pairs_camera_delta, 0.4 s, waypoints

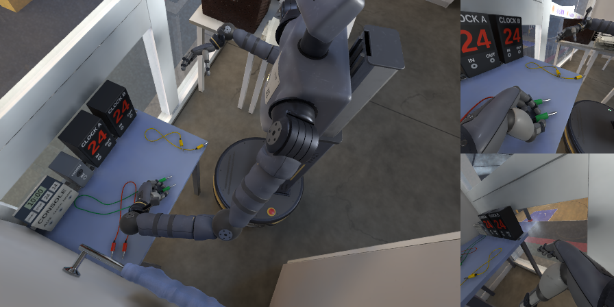R -156 -376 1216, -22 96 18, -97 -22 0, 96, tips 15 -12 123, 21 106 124, 4 106 125, -13 107 122, -28 104 102. L -260 143 1056, 48 7 87, 47 82 -33, 3, tips 17 -34 123, 16 -61 123, 6 -44 71, -10 -40 63, -21 -39 57. Base. Camera 1052, 9 -41 -91

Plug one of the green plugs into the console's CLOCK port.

R: position x=+0 y=+0 z=-1 thumb thumb_x=+0 thumb_y=+0 thumb_z=+0 | L: position x=+0 y=+0 z=+1 grip=+15 thumb thumb_x=-3 thumb_y=+8 thumb_z=+2 index index_x=-2 index_y=-6 index_z=+3 middle middle_x=+0 middle_y=+0 middle_z=+3 ring ring_x=+0 ring_y=+0 ring_z=+3 little little_x=+0 little_y=+0 little_z=+2 | base forward=+0 left=+0 turn_left=+0.0
